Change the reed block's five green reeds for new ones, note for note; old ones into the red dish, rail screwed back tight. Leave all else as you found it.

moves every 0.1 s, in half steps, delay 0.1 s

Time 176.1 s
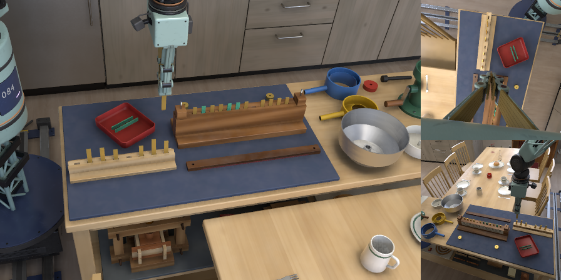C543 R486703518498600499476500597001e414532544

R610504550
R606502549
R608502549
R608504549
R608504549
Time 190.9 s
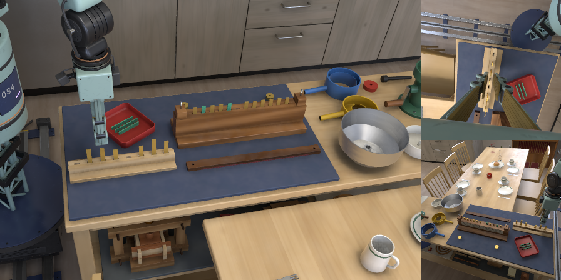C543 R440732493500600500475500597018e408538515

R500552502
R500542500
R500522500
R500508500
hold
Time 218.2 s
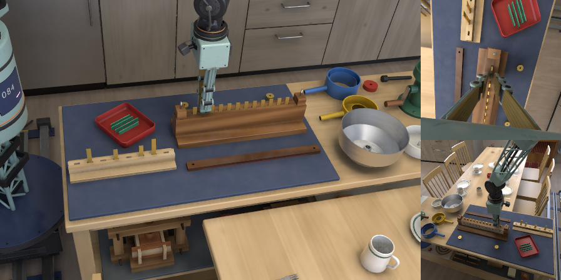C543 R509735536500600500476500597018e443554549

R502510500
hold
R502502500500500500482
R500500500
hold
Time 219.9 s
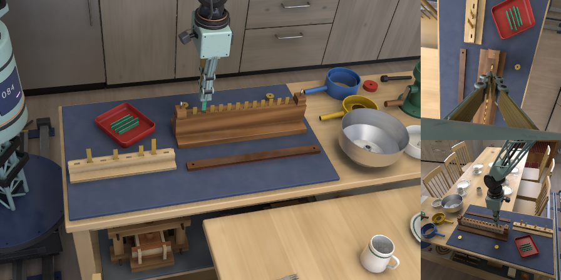C543 R509719536500600500476500597001e432544551

R476454500499496504500
R468476499496492512500
R460488498493486519500
R448500498490482525500
R434508498488480526500
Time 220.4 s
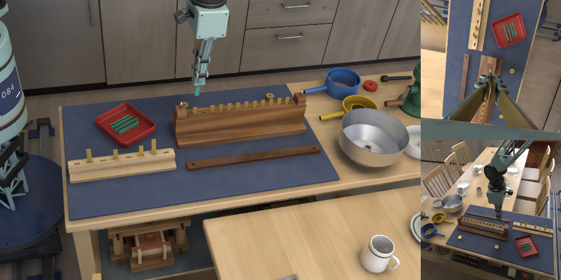C543 R502709536493600497468501595001e427540554

R422510496487478528500
R418514495487476532500
R426522496487476532500
R432528497485478528500
R436536498486482524500
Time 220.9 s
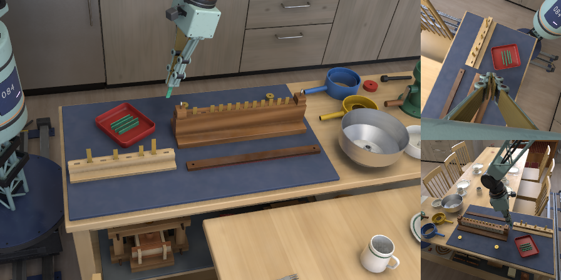C543 R483713535472595483450501586001e432543559

R438542498487484520500
R436562498487484520500
R432578497485482520500
R432588497485480520500
R439582499485482518500
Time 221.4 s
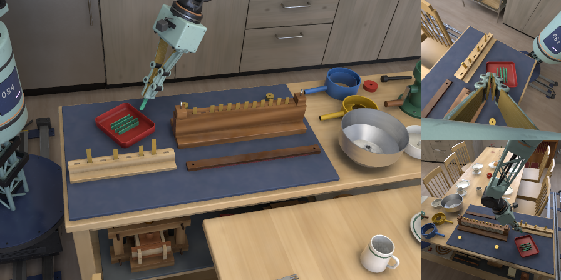C543 R466728535460586467437500578001e444554566

R454566499488486514500
R468546499493490509500
R482522499
hold
R500500502
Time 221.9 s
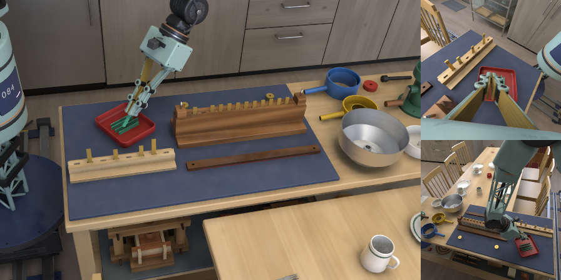C543 R457741534456579457430500571001e453563571

hold
hold
hold
R500516500500500502500
R500530500
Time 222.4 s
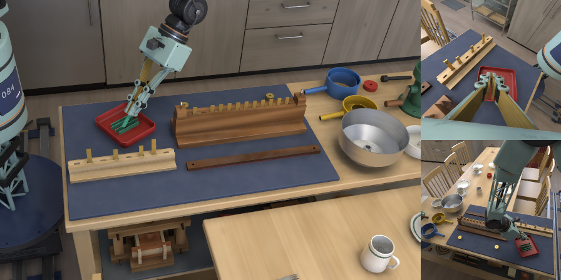C543 R457741534456579457430500572001e453564571

R500536498
R500528500
R500518500
hold
hold
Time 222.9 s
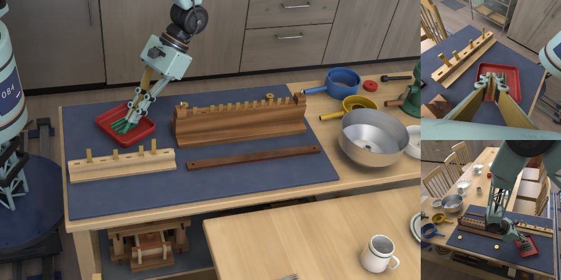C543 R457748534455578457430499572001e458569571

hold
R500500500500500500512
hold
hold
hold
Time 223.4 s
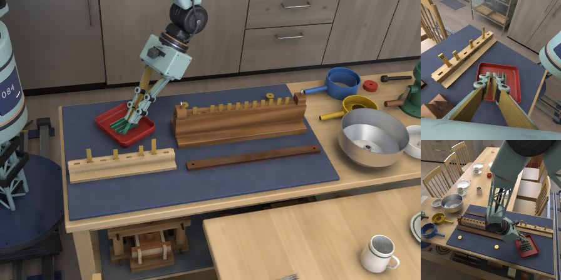C543 R457748534456579457430500571018e458569571

hold
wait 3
R501480496503504494500
R501460492506510489500
R503438482509516481500
R508430475512520478500
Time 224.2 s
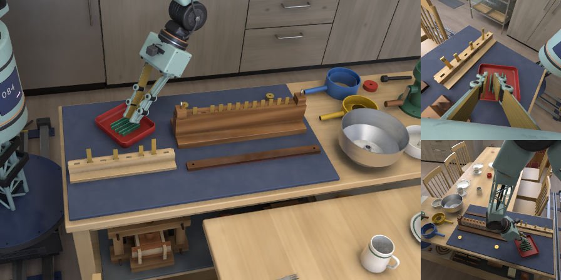C543 R457742533458582461433502574018e450560566

R509430467514520478500
R510440459516520478500
R513458457514520478500
R511470457512520478500
R513482455512520478500
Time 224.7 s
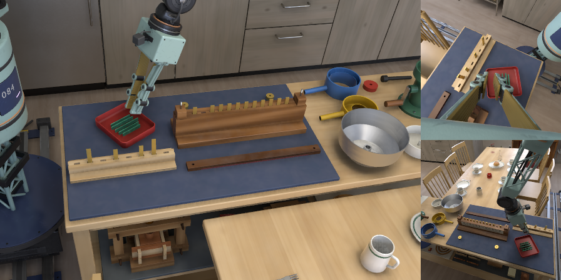C543 R459728524471593477448504585018e430543551

R514486448514522476500
R516494440514522476500
R518498434514522474500
R519506432514520476500
R516508436512518478500
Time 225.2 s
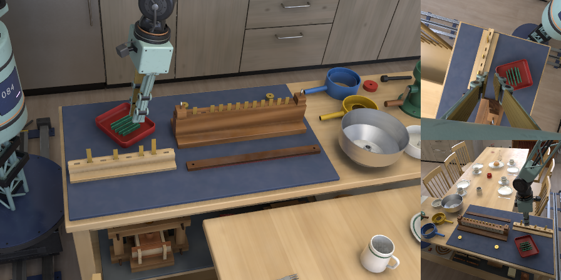C543 R464725509488599493466502594018e420538534

R514506452507514481500
R509504467504510486500
R505502483501506492500
hold
R500500500
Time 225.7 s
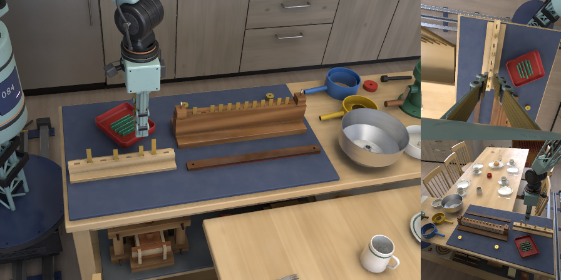C543 R466727500499600500476499597018e416539526

hold
hold
hold
hold
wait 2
R500516500
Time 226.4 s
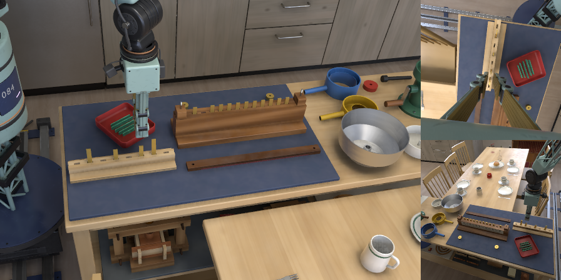C543 R466727500500600500476500597018e416538526

R500534500
R500550500
R500552500
R498552502
R500552500500500498500
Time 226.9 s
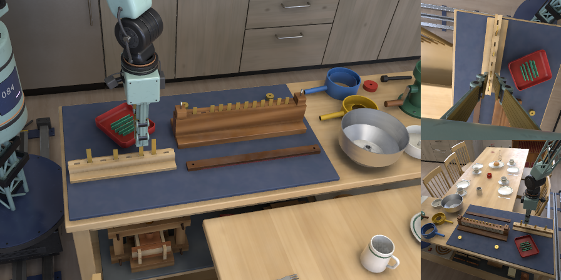C543 R466738500499600500476500597018e424546522

R498544500
R500534500
R500516502
R500504500
hold
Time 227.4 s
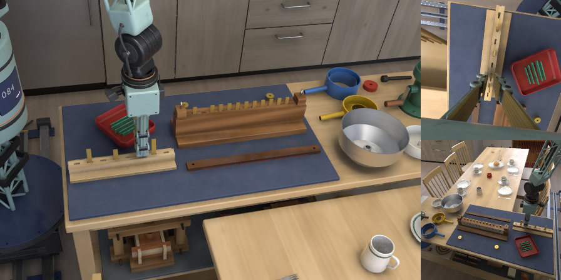C543 R466745500500600500476500597018e428550519

R500500500500500500482
hold
hold
hold
hold
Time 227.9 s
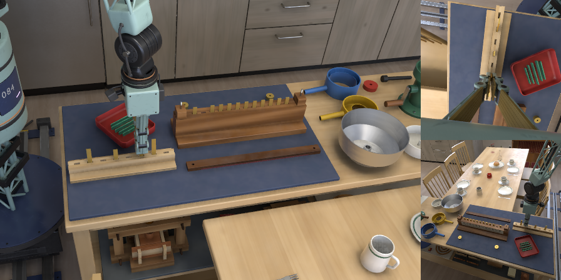C543 R466745500500600500476500597002e428550519

hold
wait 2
R500478500
R500454500
R498428500
R500418500
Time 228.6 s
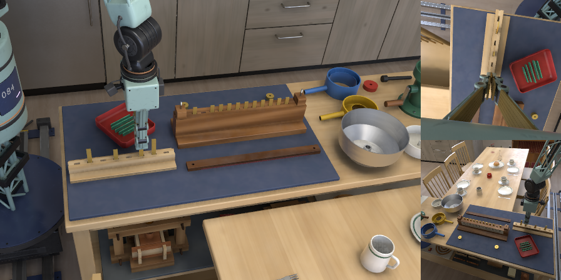C543 R466737500501600500476500597001e423545522

R502402502
R505394505
R520398515
R538412530
R561442550
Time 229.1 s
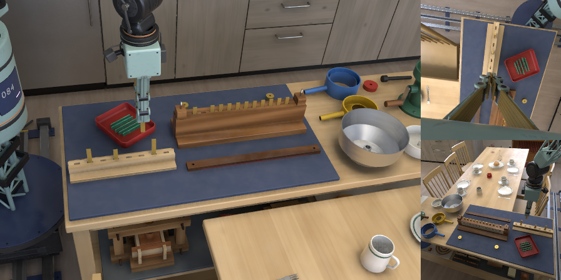C543 R469712503500600500476500597001e408531533

R577470563
R588492573
R591498577
R591500577
R591504577
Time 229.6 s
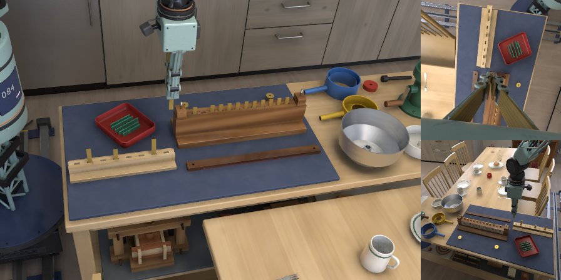C543 R490707521498600499476501597001e417534544

R588504574
R582508570503498496500
R564526555
R543548537
R524566518
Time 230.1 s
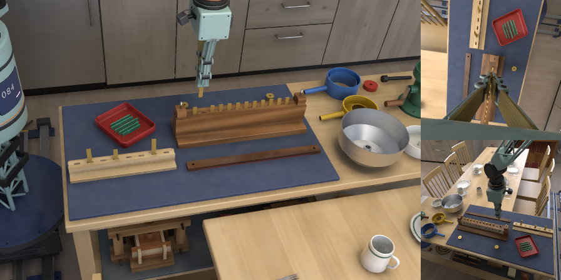C543 R508712536498600499475501597001e430542552

R507568505
R502560500
R500542500
R500522500
hold
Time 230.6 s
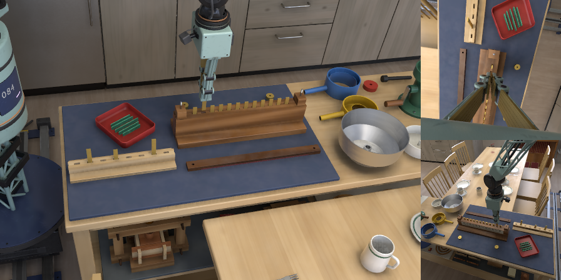C543 R509725536500600500475500597001e437548550

hold
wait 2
R500504500
R500510500
R500512500
R500512500
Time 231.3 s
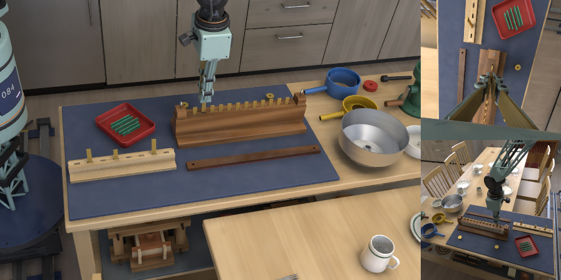C543 R509726536500600500475500597001e438549550

R500510500
R500512500
R500512500
R500512500
R500510500
